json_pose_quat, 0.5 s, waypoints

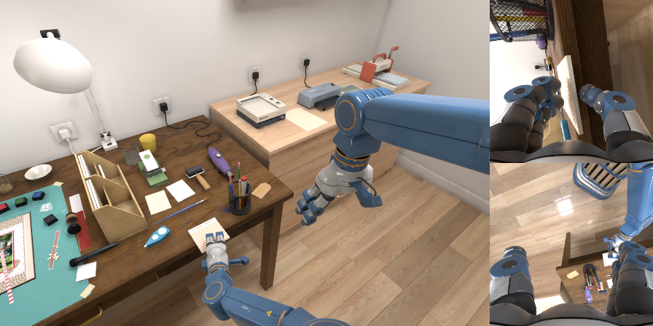R 478 -100 326, 0 0 -100, -41 91 0, 115, tips 0 -72 116, 15 70 117, -15 70 117. L 547 200 8, 89 33 -32, -29 -14 -95, 21, tips 0 22 115, 15 -22 117, -15 -21 117. Camera 65 16 747, 77 15 -62, 19 -98 0
{"right": {"position": [0.478, -0.100, 0.326], "rotation": [0.001, 0.212, -0.977, 0.002], "gripper": 0.115, "thumb": [0.000, -0.072, 0.116], "index": [0.015, 0.070, 0.117], "middle": [-0.015, 0.070, 0.117]}, "left": {"position": [0.547, 0.200, 0.008], "rotation": [0.473, -0.673, 0.457, -0.339], "gripper": 0.021, "thumb": [0.000, 0.022, 0.115], "index": [0.015, -0.022, 0.117], "middle": [-0.015, -0.021, 0.117]}}

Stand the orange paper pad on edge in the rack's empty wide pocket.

{"left": {"position": [0.555, 0.210, 0.006], "rotation": [0.514, -0.633, 0.450, -0.364], "thumb": [0.000, 0.023, 0.116], "index": [0.015, -0.021, 0.117]}}
